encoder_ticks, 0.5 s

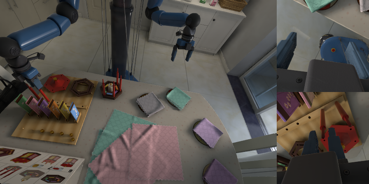R joints 32 22 73 0 -95 0, 492 -476 176, -1 0 -100, -53 -85 0, 22. L joints 29 -14 126 7 -99 -27, 364 340 243, 26 0 -97, 0 -100 0, 94. Torso joints 816. Base. Camera 965 -120 768, -55 22 -81, 16 98 15
2415,2296,2883,2047,962,2044,22,2374,1894,3486,2130,916,1743,94,816,0,0,2048

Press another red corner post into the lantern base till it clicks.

2415,2299,2827,2047,1016,2044,22,2374,1894,3486,2130,916,1743,94,816,0,0,2048
